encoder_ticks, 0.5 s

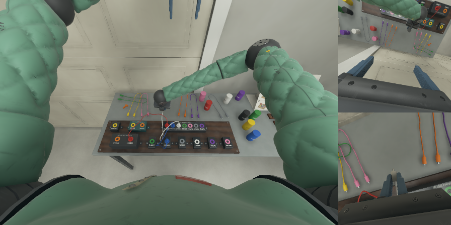R joints 87 18 -121 107 55 -65 -71, 678 45 112, 31 -3 -95, -10 -100 0, 13. L joints 102 16 -82 80 -81 103 -115, 841 -68 635, 0 0 -100, 0 100 0, 110. Torso joints 868. Base. Head 0 54. Camera 141 1 817, 58 0 -82, 0 -100 0
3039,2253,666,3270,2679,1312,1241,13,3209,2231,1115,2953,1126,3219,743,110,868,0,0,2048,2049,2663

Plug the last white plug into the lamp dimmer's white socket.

3062,2347,726,3324,2924,1296,1227,0,3209,2230,1116,2952,1127,3220,742,110,867,0,0,2048,2048,2662
